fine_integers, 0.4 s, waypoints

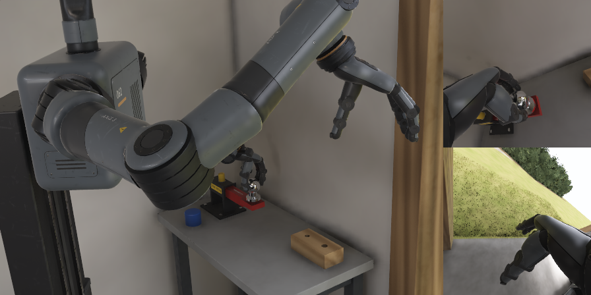R 584 -162 1413, 0 0 -100, 100 0 0, 96, tips 17 -13 122, 29 106 123, 6 107 125, -18 107 121. L 340 538 1019, 0 0 -100, -57 -82 0, 47, tips 16 -15 123, 26 -78 125, 6 -79 125, -13 -40 65. Base. Camera 428 -1072 1713, -10 94 -33, 99 9 -7
58356,-16238,141265,-22209,-22214,6,9600,1684,-1268,12194,2906,10595,12350,560,10699,12462,-1797,10678,12108,34050,53805,101875,-29985,9349,83,4681,1645,-1491,12316,2637,-7791,12464,560,-7852,12489,-1314,-4033,6535,0,0,0

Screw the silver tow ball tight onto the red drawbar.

58398,-16157,141256,-22205,-22215,4,9600,1682,-1267,12195,2905,10593,12350,560,10697,12462,-1797,10676,12109,34097,53866,101697,-30984,-4775,126,4623,1752,-1581,12410,2610,-7807,12463,560,-7882,12486,-1335,-4030,6546,6,2,-2
